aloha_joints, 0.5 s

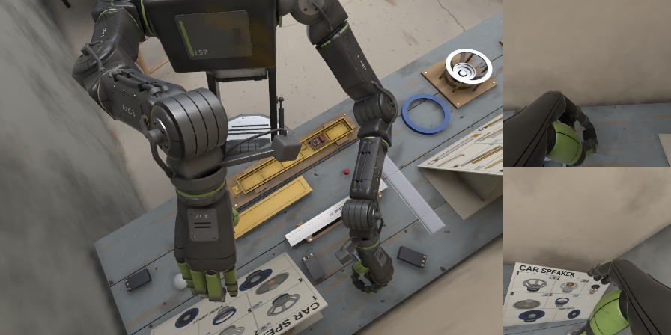R joints 113 -10 -69 36 64 -92 43, 610 60 462, -1 0 -100, 100 0 -1, 96, tips 15 -12 123, 21 106 124, 4 106 125, -13 107 122, -28 104 102. L joints 40 35 -35 77 17 -65 84, 648 336 56, 33 -26 -91, -63 -78 -1, 3, tips 15 -34 124, 17 -59 126, 6 -45 63, -10 -42 57, -22 -42 51. Torso joints 457. Base. Camera 675 134 951, -37 -8 -93, 1 100 -8
[0.698, 0.619, -0.605, 1.348, 0.300, -1.129, 1.459, 0.03, 0.015, -0.034, 0.124, 0.017, -0.059, 0.126, 0.006, -0.045, 0.063, -0.010, -0.042, 0.057, -0.022, -0.042, 0.051, 1.975, -0.176, -1.211, 0.626, 1.110, -1.604, 0.756, 1.00, 0.015, -0.012, 0.123, 0.021, 0.106, 0.124, 0.004, 0.106, 0.125, -0.013, 0.107, 0.122, -0.028, 0.104, 0.102, 0.457, 0.000, 0.000, 0.000]

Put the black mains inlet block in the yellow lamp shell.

[0.582, 0.832, -0.584, 1.620, 0.551, -1.069, 1.292, 0.00, 0.017, -0.051, 0.118, 0.019, -0.042, 0.119, 0.006, -0.046, 0.062, -0.011, -0.042, 0.057, -0.021, -0.041, 0.051, 1.976, -0.177, -1.211, 0.625, 1.110, -1.604, 0.755, 1.00, 0.015, -0.012, 0.123, 0.021, 0.106, 0.124, 0.004, 0.106, 0.125, -0.013, 0.107, 0.122, -0.028, 0.104, 0.102, 0.457, 0.000, 0.000, 0.000]
